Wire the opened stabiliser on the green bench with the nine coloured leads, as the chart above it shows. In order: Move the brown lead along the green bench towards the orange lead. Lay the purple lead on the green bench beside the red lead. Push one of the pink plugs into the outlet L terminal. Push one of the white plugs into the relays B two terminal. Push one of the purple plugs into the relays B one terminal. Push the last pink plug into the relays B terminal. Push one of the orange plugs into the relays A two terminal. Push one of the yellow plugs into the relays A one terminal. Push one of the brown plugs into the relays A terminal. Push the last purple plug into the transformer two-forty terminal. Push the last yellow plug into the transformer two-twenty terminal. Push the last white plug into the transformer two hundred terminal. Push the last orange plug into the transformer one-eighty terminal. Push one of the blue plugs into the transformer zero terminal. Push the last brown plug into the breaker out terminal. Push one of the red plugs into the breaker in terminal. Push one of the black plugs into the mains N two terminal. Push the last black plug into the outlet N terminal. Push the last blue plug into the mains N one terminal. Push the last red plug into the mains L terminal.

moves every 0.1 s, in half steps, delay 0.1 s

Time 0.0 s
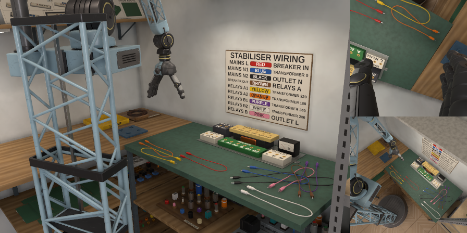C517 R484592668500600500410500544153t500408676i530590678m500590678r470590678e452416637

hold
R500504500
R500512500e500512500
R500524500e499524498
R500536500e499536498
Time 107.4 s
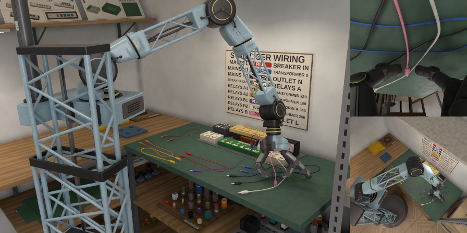C517 R598660549500594467595489470025t500475658i530625656m500523660r470625657e541493572

R500508493
R495504484
R491500479
R492500483
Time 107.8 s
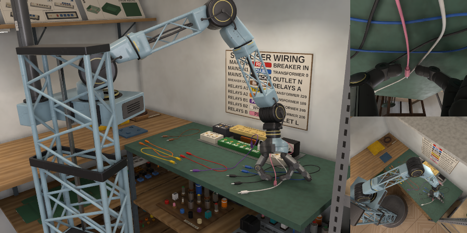C517 R597662547501595467595489470025t500475658i530625656m500523660r470625657e542494571

R497500490
R498500494
hold
hold
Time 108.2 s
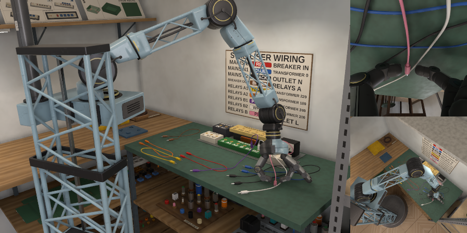C517 R597662545501595468595489470025t500475658i530625656m500523660r470625657e542494570

hold
Rt500503500m500497500
Rt500504500m500495500
Rt500504500m500495500
Rt500504500m500495500
Rt500503500m500495500
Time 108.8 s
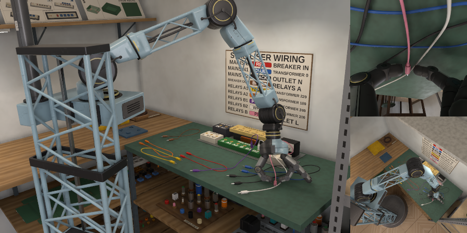C517 R597662545501595467595489470018t500478658i530625656m500519660r470625657e542494570

Rt500503500m500495500
Rt500504500m500495500
Rt500504500m500495500
Rt500504500m500495500
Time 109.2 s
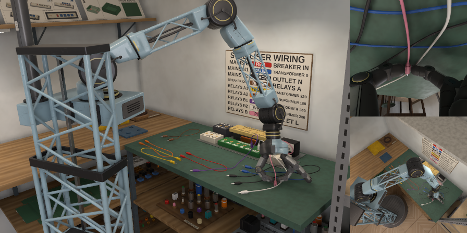C517 R597662545501595467595489470009t500481658i530625656m500513660r470625657e542494570

Rt500505500m500495500
Rt500500499m500499499
Rt500505496i500496503m500490494r500498502
Rt500511492i500493506m500481487r500495504
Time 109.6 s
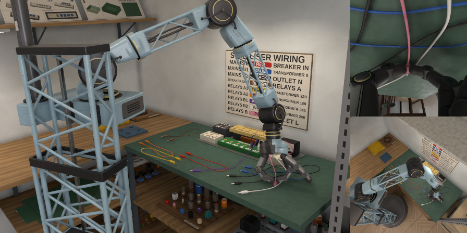C517 R597661545501595467595489470004t500484659i530625656m500511661r470625657e542494570

Rt500515490i500493506m500476483r500493506
R500496500i500492506r500492506
R500490500t500517490i500492506m500475483r500492506
R500478500t500517489i500492506r500492506
